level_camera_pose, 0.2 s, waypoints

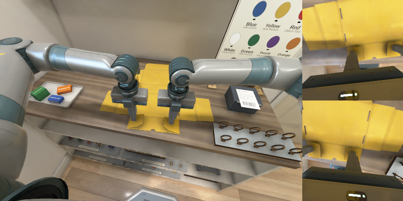R 90 496 323, 0 100 0, 99 0 -11, 0. L -78 497 341, 0 100 0, 99 0 -11, 0. Base. Head 13 48. Camera 523, 0 75 67, 100 0 0
R522624331500600500599500489000 L480624335500600500599500489000 B500500500 E500500

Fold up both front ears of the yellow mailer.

R521626331500600500599499488000 L482626335500600500599500488000
